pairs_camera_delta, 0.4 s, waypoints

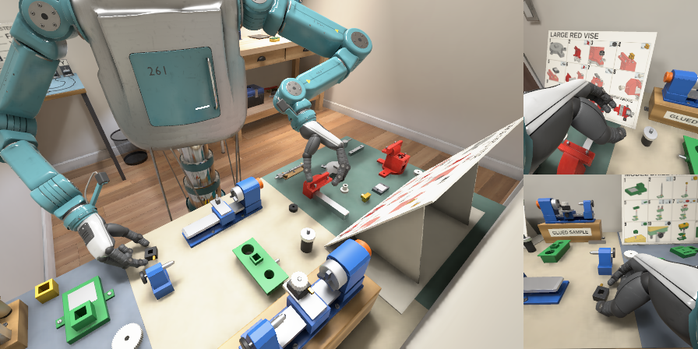R -277 180 572, 66 45 60, 30 57 -77, 24, tips 15 20 124, 16 74 125, 6 43 75. L 142 9 576, -13 99 -3, -97 -12 20, 43, tips 15 -18 124, 24 -76 125, 6 -76 125. Base. Camera 503, -3 -80 -61

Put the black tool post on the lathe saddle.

R: position x=+7 y=+5 z=+7 rotation rx=+0.0 ry=+0.0 rz=+0.1 grip=-10 thumb thumb_x=+0 thumb_y=+8 thumb_z=+0 index index_x=+0 index_y=-7 index_z=+0 middle middle_x=+0 middle_y=+0 middle_z=+0 | L: position x=+0 y=+0 z=+0 grip=-1 thumb thumb_x=+0 thumb_y=+0 thumb_z=+0 | base forward=+0 left=+0 turn_left=+0.0
